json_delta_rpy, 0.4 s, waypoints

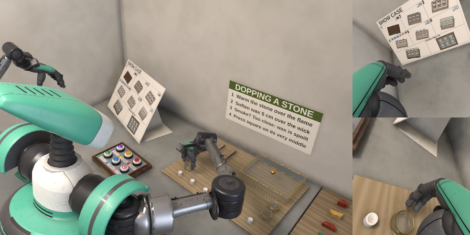R 578 -75 42, 0 0 -100, 51 86 0, 48, tips 15 16 124, 24 78 126, 6 78 125, -10 40 66, -21 39 60. L 331 462 325, 0 0 -100, -100 0 0, 96, tips 15 12 123, 21 -106 124, 4 -106 125, -13 -107 122, -28 -104 102. Base. Camera -309 -637 932, 69 49 -53, 59 -81 1

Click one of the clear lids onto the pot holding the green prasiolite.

{"right": {"position": {"x": -0.1, "y": 0.1, "z": -15.2}, "rotation": {"roll": 0.0, "pitch": -0.1, "yaw": 0.2}, "grip": 0.34, "thumb": {"thumb_x": 0.1, "thumb_y": 6.8, "thumb_z": 0.0}, "index": {"index_x": 0.0, "index_y": -8.8, "index_z": 0.0}, "middle": {"middle_x": 0.0, "middle_y": -8.8, "middle_z": 0.0}, "ring": {"ring_x": -0.2, "ring_y": 0.1, "ring_z": -0.6}, "little": {"little_x": 0.4, "little_y": 0.4, "little_z": -0.6}}, "left": {"position": {"x": 0.1, "y": 0.2, "z": -0.2}}, "base": {"forward": 0.0, "left": -0.2, "turn_left": 0.0}}
